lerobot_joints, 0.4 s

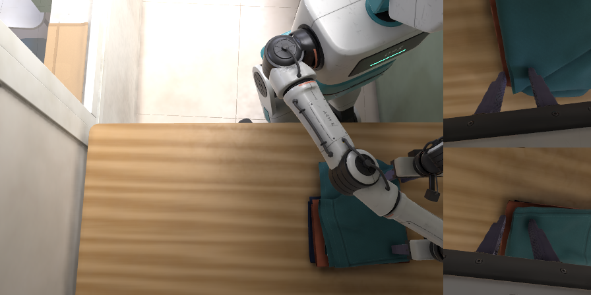R joints 94 2 -111 40 -73 84 59, 606 -93 61, -3 -7 -100, -40 -91 7, 46. L joints 97 12 -103 95 -85 76 59, 420 -13 61, 1 -4 -100, -40 -92 3, 46. Torso joints 303. Base. Camera 381 -561 1193, -23 11 -97, 43 90 0
{"right_j1.pos": 94.1, "right_j2.pos": 1.8, "right_j3.pos": -110.7, "right_j4.pos": 39.5, "right_j5.pos": -73.5, "right_j6.pos": 83.8, "right_j7.pos": 59.2, "right_grip.pos": 36, "left_j1.pos": 96.5, "left_j2.pos": 12.0, "left_j3.pos": -102.7, "left_j4.pos": 95.2, "left_j5.pos": -84.9, "left_j6.pos": 75.7, "left_j7.pos": 58.6, "left_grip.pos": 36, "t1.pos": 303.4, "forward.pos": 0.0, "left.pos": 0.0, "turn_left.pos": 0.0}

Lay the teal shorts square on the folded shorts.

{"right_j1.pos": 93.5, "right_j2.pos": -0.8, "right_j3.pos": -110.4, "right_j4.pos": 35.3, "right_j5.pos": -73.3, "right_j6.pos": 84.7, "right_j7.pos": 57.8, "right_grip.pos": 36, "left_j1.pos": 96.8, "left_j2.pos": 13.4, "left_j3.pos": -102.6, "left_j4.pos": 95.6, "left_j5.pos": -84.7, "left_j6.pos": 76.0, "left_j7.pos": 57.5, "left_grip.pos": 36, "t1.pos": 303.5, "forward.pos": 0.0, "left.pos": -0.1, "turn_left.pos": 0.0}
